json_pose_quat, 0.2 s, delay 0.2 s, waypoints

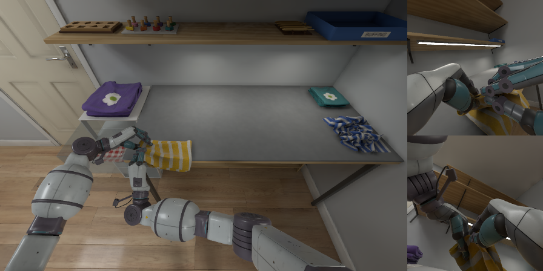R 589 281 896, 100 6 -6, 7 -17 98, 0, tips 22 47 154, 30 62 155, 8 60 154. L 659 275 866, 18 -64 -75, -68 47 -57, 0, tips 20 -47 154, 31 -62 155, 4 -58 153. Base. Head 0 49. Camera 163 0 1492, 66 0 -75, 0 -100 0
{"right": {"position": [0.589, 0.281, 0.896], "rotation": [0.425, 0.542, 0.487, 0.537], "gripper": 0.000, "thumb": [0.022, 0.047, 0.154], "index": [0.030, 0.062, 0.155], "middle": [0.008, 0.060, 0.154]}, "left": {"position": [0.659, 0.275, 0.866], "rotation": [0.050, 0.375, -0.856, 0.352], "gripper": 0.000, "thumb": [0.020, -0.047, 0.154], "index": [0.031, -0.062, 0.155], "middle": [0.004, -0.058, 0.153]}, "base": [0.000, 0.000, 0.000], "head": [-0.001, 0.850]}

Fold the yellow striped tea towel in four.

{"right": {"position": [0.587, 0.275, 0.906], "rotation": [0.426, 0.542, 0.484, 0.539], "thumb": [0.026, 0.088, 0.135], "index": [0.028, 0.035, 0.142], "middle": [0.007, 0.049, 0.148]}, "left": {"position": [0.664, 0.265, 0.891], "rotation": [-0.046, 0.305, -0.896, 0.321], "thumb": [0.027, -0.087, 0.135], "index": [0.028, -0.035, 0.141], "middle": [0.007, -0.049, 0.147]}, "head": [0.000, 0.848]}
